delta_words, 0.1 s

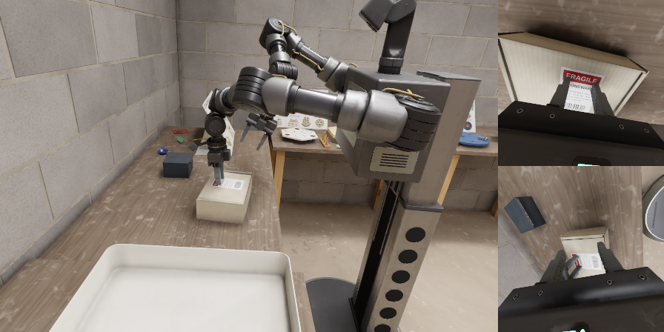R 26 378 1072, -39 92 5, 91 40 -12, 60. L -83 486 965, 10 100 -1, 13 0 99, 40. Base. Camera 581, 2 41 91, 100 -5 0

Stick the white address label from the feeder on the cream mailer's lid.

R right 1 up 24 away 42 tipright 4 L right 22 up 5 near 4 tipaway 1 tipleft 4 B500500500
